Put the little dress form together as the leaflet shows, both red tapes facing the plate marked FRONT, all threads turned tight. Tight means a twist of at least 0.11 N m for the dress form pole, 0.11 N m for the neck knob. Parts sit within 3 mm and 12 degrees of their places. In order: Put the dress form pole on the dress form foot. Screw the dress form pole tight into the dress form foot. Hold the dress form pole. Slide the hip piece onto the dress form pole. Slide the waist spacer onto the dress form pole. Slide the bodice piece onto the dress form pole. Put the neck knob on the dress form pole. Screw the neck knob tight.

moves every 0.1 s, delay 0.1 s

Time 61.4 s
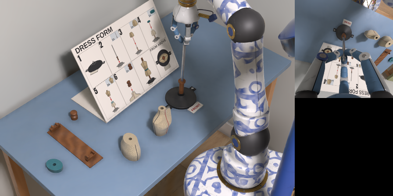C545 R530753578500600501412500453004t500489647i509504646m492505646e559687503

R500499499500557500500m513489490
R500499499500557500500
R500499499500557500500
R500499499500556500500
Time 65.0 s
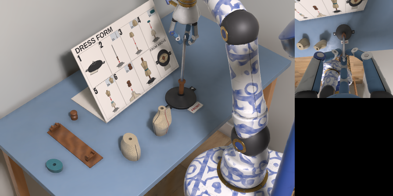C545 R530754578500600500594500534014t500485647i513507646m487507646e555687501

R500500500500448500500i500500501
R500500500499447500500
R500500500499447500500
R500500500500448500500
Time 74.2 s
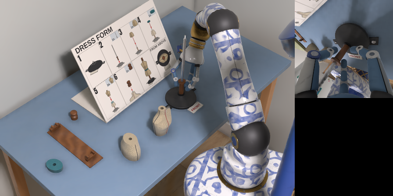C545 R531808579470583453595528488037t500474647i523513647m477513647e551712540

hold
hold
R499500501t500505500i495498500m505497500
R498499502499500500500
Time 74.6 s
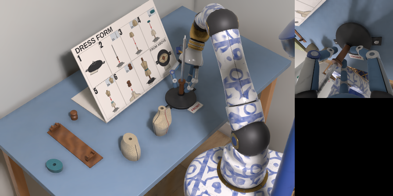C545 R531808579470583453595528489037t500474647i523513647m477513647e551712540

R498499502499501500500t500505500i495497500m505497500
Rt500505500i496497500m505497500
Rt500505500i496497500m505497500
Rt500505500i495497500m505497500
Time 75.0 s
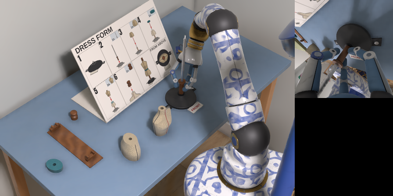C545 R530808579470583453595528487023t500481647i517510647m484510647e551713541

R500500500500501500500t500505500i495497500m505497500
R500500500500502500500t500501500i499499499m502499499
R500500499500505500500t500511494i485492491m515491490
R500500499500509500500t500522487i472484480m528484479
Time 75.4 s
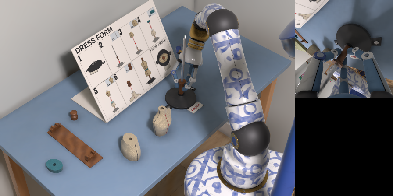C545 R530808579468583454595528484016t500485647i515508647m486508647e551713540

R501500499500514500500t500528481i464480470m535479469
R501499499500518500500
R501499499500519500500
R501499499500519500500i464482470m532479471
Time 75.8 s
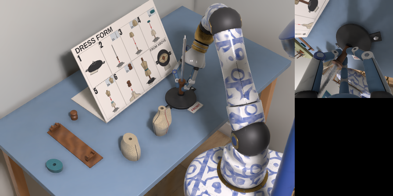C545 R530808579459583463589527462014t500486646i516506646m489509646e553708537

R501499499499519501500i463483470m531478472
R501499499499518501500
R501499499499514501500
R500500500500497500500
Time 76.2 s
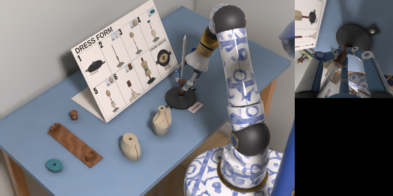C545 R530808579451583474578527444014t500485646i516506646m489509645e555705534

Ri462484470m530477473
hold
hold
hold
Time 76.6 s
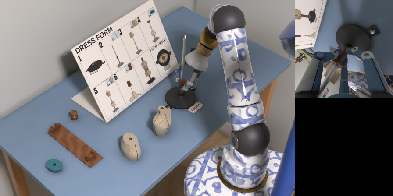C545 R530808579454584472581527448014t500485646i515506646m489508646e554705534

R500499500499504502500
R500499499499510503500i463485470m530477472
R500499499499515502500
R500499498499517501500
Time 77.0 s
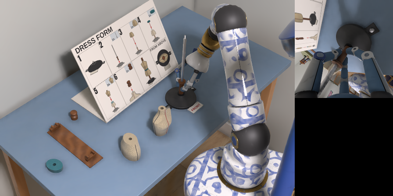C545 R530808579450583476575528440014t500485646i515506646m489509646e555705533

R500499498499518501500
R500499498499518501500
R500499499499513501500t501528481i462486470m529475472
R500499499499508501500
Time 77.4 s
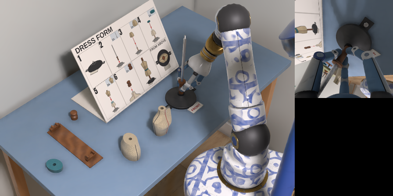C545 R530808579446583489559528424014t500485646i516505646m490509645e556701529

R500499499499506501500
R499499499499505501500t501528481i461488470m527473473
R499499499500505501500
R499499499500505501500t501528481i462490471
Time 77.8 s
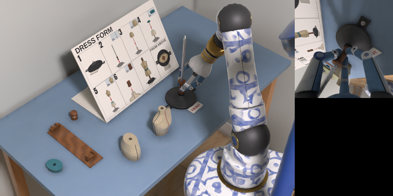C545 R531808579445583493552528419013t500485646i514504645m490510646e557699526

R499499499499505502500
R499499499499505502500t501528481i463491473m527472472
R498499499499505501500
R498499499500505501500t501528481i463492475m527470472
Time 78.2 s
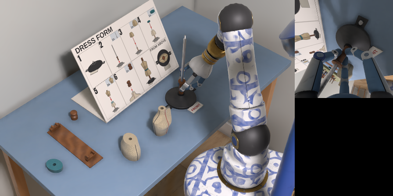C545 R531808579444583496547528416013t500485646i513504644m489510646e557698526

R498499499500505502500
R498499499500505502500
R497499498499507501500t501528481i464494475m527469471
R497499498499511501500
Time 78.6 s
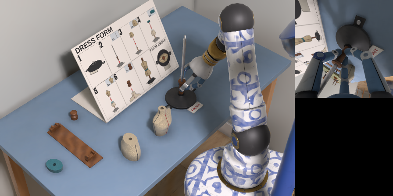C545 R531808579444583500541528413012t500486646i513503645m489510646e557697524

R497499498500512501500t501528480i464495474m526468470
R497500498500512501500t501528480m526467470
R497500498500509501500t501528480i463497475m525466470
R497499499499507501500t501528480i463498475
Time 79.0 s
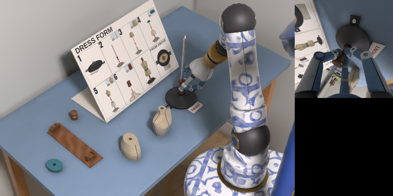C545 R531808578445583509527528408012t500486646i513502644m490510646e558695521

R497499499499505501500t501528480
R496499499500504501500t501528481i463499476m525465470
R496499499500504501500t501527481i463500476m525464470
R496499499500504501500t502527481i463501476
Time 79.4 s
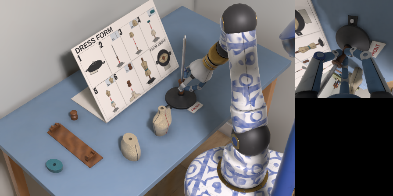C545 R531808578445583513520528406011t500486645i512502645m489511646e558694519

R496499499500504501500t502527481m524463469
R496499499500504501500t502527481i463502476
Rt502527481i463503476
Rt502528481i463504476m523462469
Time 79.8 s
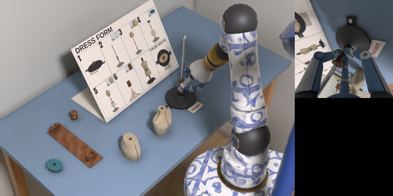C545 R531808578446583516516528405011t500486645i513502645m490511646e558694518

Rt502528481
Rt502527481i462505476
R499500500500500500500t502527481
Rt502527481
Rt502527481
R497500501t502527481i485477482m525468472
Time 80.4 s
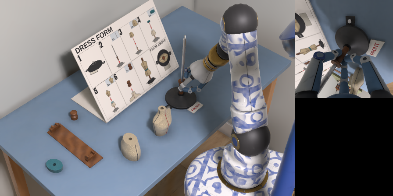C545 R532808578447583516516528405014t500486645i494514638m487509646e558694518

Rt502527482i489474484
Rt502528482
Rt502528481
Rt502529481
Rt500520489i490488490m520478483
R495499502t500505498i498497498m504494498
R494498501499501501500t500499500i501500500m499500500
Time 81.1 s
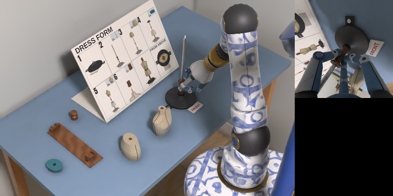C545 R532808578446583515516528405012t500485646i496510638m487508646e558694518

Rt500499500i502500500m498500500
Rt500498499m498500499
Ri502500500
Rt500493500i512503503m495504500
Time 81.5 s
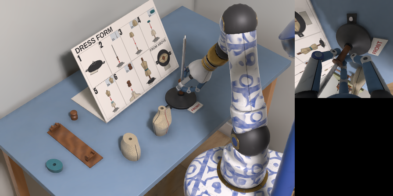C545 R530808578446583515515527405017t500481645i498513639m484509646e558694518

Rt500487501i523509506m490506500
Rt500483501i535509506m486508500
Rt500482500i530507504m484509500
Rt500482500i522505502m484510500
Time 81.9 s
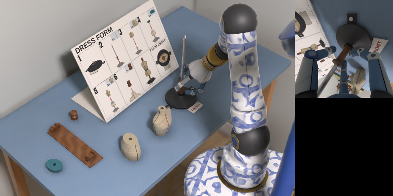C545 R530808578446583515515527405048t500466646i525520645m473515646e558694518

Rt500487500i513505501m487508500
R500500500i507503501
hold
Rm498501500
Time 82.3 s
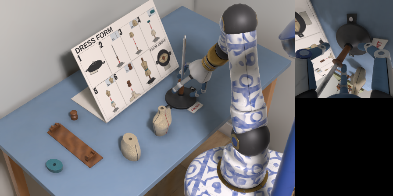C545 R530808578446583515515527405081t500451646i542525647m458524647e558694518

Ri501500500
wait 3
R501499500
R503499500
R508496499
R513493497
R520490495500499500500
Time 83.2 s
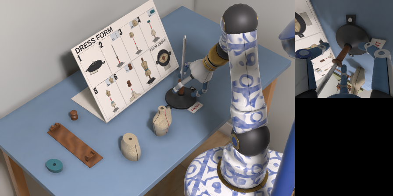C545 R532807578446583515515527405082t500450646i543525647m457525647e558693517

R525487494501498500500
R528484491501497499500
R526481485502494497500
R518478475505485493500
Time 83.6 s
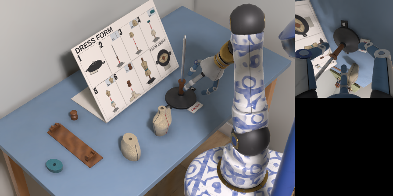C545 R543801574446583515518529406082t500450646i543525647m457525647e564689510

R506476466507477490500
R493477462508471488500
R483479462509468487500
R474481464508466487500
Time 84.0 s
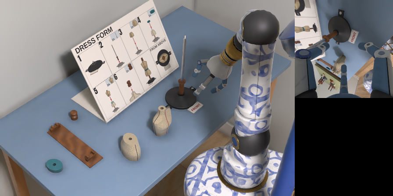C545 R545793562453588509546533418083t500450646i543525647m457525647e567685496

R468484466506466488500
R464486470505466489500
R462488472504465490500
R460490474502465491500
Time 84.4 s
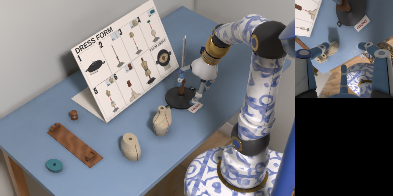C545 R533786548469595499584527453083t500450646i543525647m457525647e571683483

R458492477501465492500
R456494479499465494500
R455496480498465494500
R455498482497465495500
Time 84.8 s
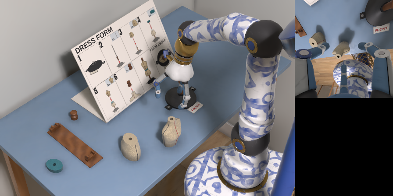C545 R516783538485598489599516502083t500450646i543525647m457525647e566684485

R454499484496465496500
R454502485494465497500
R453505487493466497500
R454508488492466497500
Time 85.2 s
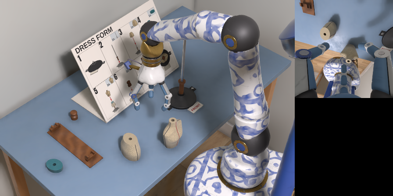C545 R497782531500598480586510551083t500450646i543525647m457525647e551687495

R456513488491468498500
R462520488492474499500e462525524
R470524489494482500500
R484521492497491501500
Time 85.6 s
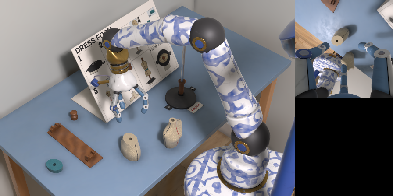C545 R479788526516595472555515582083t500450646i543525647m457525647e533697506

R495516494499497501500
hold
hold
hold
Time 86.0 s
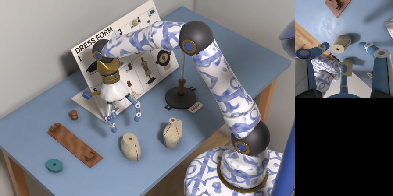C545 R475794524518594471548518586083t500450646i543525647m457525647e528701509

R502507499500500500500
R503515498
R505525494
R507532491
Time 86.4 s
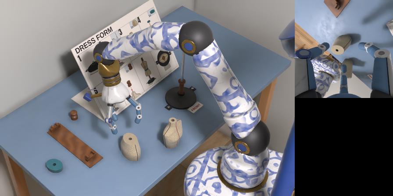C545 R475799523518594471548518586083t500450646i543525647m457525647e527701509

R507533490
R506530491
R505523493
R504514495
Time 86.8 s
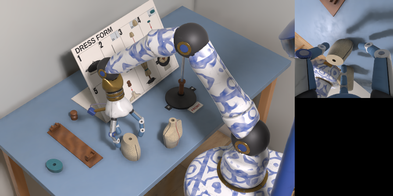C545 R478811519518594471548518586083t500450646i543525647m457525647e524703510

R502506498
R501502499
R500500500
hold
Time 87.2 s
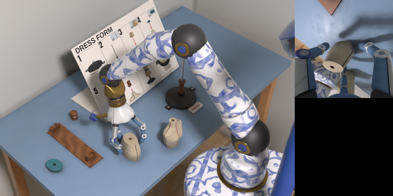C545 R479815518518594471548518586083t500450646i543525647m457525647e524704510

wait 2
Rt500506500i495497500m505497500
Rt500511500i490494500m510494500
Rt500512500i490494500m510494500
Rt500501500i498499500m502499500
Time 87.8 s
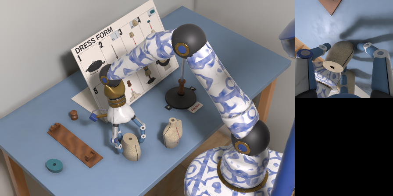C545 R478815518518594471548518586072t500456647i538522647m462522647e524704510

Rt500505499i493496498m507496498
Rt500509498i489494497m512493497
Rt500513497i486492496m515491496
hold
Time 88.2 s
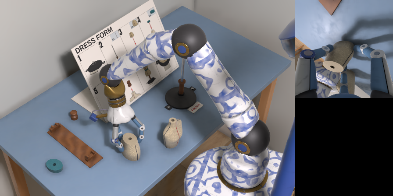C545 R478815518518594471548518586056t500462646i529517645m469520646e524704510

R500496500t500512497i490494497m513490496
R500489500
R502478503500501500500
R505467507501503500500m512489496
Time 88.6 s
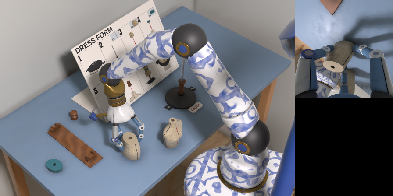C545 R479813518518594471548518586055t500463646i529516645m469519646e524703510

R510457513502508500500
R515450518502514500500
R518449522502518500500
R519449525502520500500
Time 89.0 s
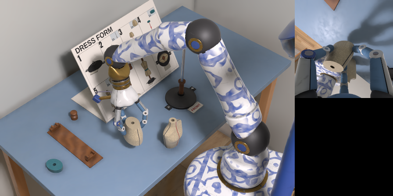C545 R484793524513595471560516578055t500463646i529516645m469519646e537694504

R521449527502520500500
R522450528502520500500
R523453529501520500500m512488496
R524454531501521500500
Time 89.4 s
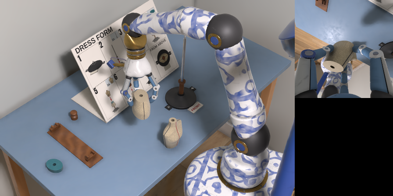C545 R491775533504596472578514561055t500463646i529516645m469519646e546690500

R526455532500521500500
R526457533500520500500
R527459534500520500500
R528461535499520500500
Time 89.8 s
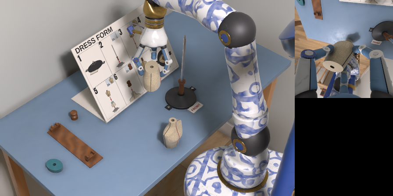C545 R502755546495596472593515534055t500463646i528516645m468519646e553687499

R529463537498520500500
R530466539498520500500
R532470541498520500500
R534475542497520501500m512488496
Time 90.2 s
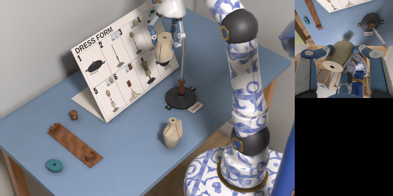C545 R515739561486595474599516505055t500463646i528516645m468519646e555688504

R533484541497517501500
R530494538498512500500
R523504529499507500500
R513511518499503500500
